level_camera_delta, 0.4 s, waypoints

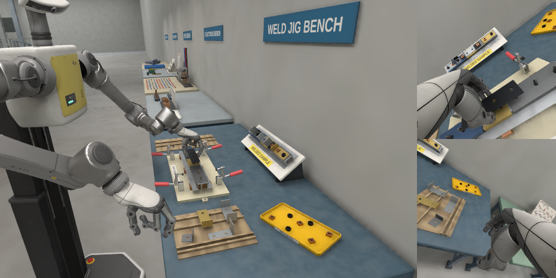R -162 463 560, 0 100 0, 100 0 -6, 58, tips 13 14 134, 25 88 136, 6 88 136, -11 44 71. L -92 543 1205, 3 100 0, -97 3 -25, 35, tips 14 -24 134, 26 -75 135, 7 -76 135, -12 -47 60. Base. Camera 649, -1 36 93, 100 3 0

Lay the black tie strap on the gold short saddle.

R500500500500500500499t500500500m500501500r500500500 L500509499499500500486t502485497i498507499m499508498r500500500 B500500500
